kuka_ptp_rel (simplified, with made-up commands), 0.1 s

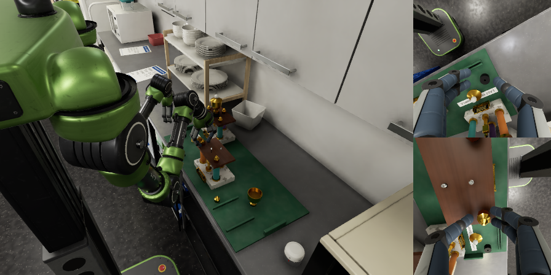R joints -50 21 102 -30 -95 -139, 460 142 1162, -1 1 -100, -100 3 1, 30, tips 0 -24 146, 12 23 146, -12 23 147. L joints 26 -3 130 -19 -91 -156, 402 422 1142, 0 0 -100, 55 84 0, 39, tips 0 28 145, 12 -28 147, -12 -28 146. Torso joints 827. Base. Camera 82 -623 1856, 36 70 -62, 89 -46 -1

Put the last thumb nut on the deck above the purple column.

R: PTP_REL {A1 0.08, A2 0.43, A3 0.98, A4 -0.03, A5 -1.19, A6 -0.76}
R: GRIP(30.2)
L: GRIP(39.0)
